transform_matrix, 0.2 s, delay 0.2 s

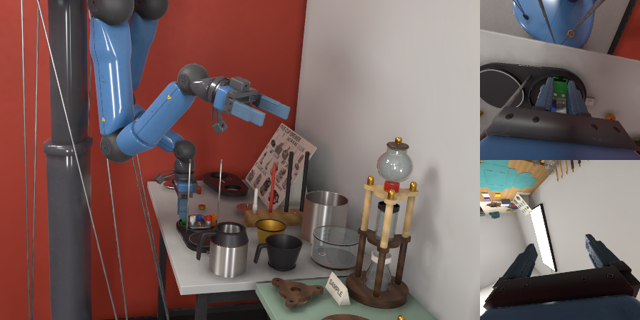R 509 -464 545, 85 -49 -21, 50 87 0, 94. L 225 135 58, 0 0 -100, -33 94 0, 27. Base. Camera 522 -1654 781, -6 96 -28, 99 8 7
right matrix: -0.179 0.499 0.848 0.509 0.104 0.867 -0.488 -0.464 -0.978 0.001 -0.207 0.545; gripper: 0.094
left matrix: -0.945 -0.329 -0.002 0.225 -0.329 0.945 0.001 0.135 0.001 0.001 -1.000 0.058; gripper: 0.027
base: 0.000 0.000 0.000

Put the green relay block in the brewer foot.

right matrix: -0.178 0.498 0.848 0.509 0.104 0.867 -0.488 -0.463 -0.978 0.001 -0.207 0.545
left matrix: -0.945 -0.328 -0.002 0.225 -0.328 0.945 0.001 0.136 0.001 0.002 -1.000 0.054; gripper: 0.000
